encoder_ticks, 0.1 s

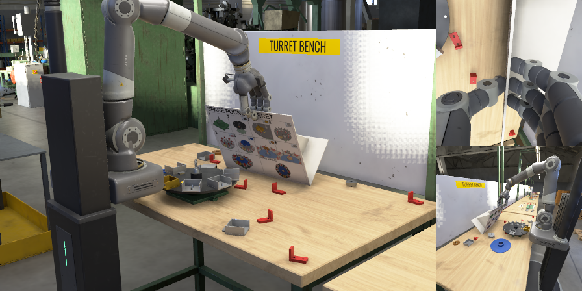R joints -1 -2 -18 115 -2 54 -46, 550 -111 1129, 39 5 -92, 91 12 40, 0, tips 0 -15 174, 30 7 178, 0 6 177, -30 6 177. Torso joints 727. Base. Camera -743 -1428 1450, 63 74 -23, 76 -65 -3
2039,2020,1840,3362,2022,2659,1528,0,0,-15,174,30,7,178,0,6,177,-30,6,177,727,0,0,2048

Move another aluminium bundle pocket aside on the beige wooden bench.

2030,2050,1853,3303,1963,2741,1558,0,0,-2,168,30,-6,172,0,-1,174,-30,0,174,727,0,0,2048
